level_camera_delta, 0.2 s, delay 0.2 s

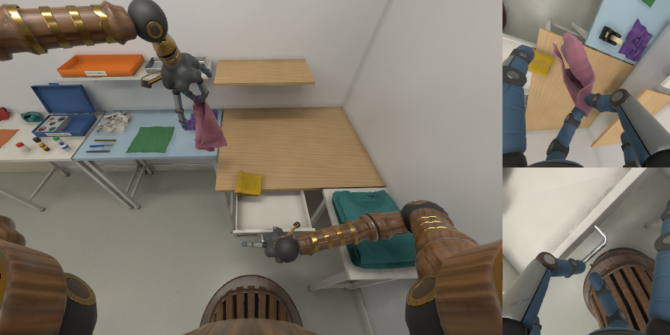R 113 912 254, -1 95 33, 2 33 -95, 16, tips 0 -15 173, 144 0 159, 0 20 179, -146 0 158. L -203 394 632, 12 93 36, -94 -1 35, 0, tips 0 11 176, 116 0 177, 1 -9 175, -115 0 177. Base. Head 0 52. Camera 1657, 0 79 61, 100 0 0

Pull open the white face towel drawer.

R496458513502500500507t500492505i502500498m500502499r501500500 L500500501500500500501t500480485i500500500m499529477r500500500 B500500500 E500500
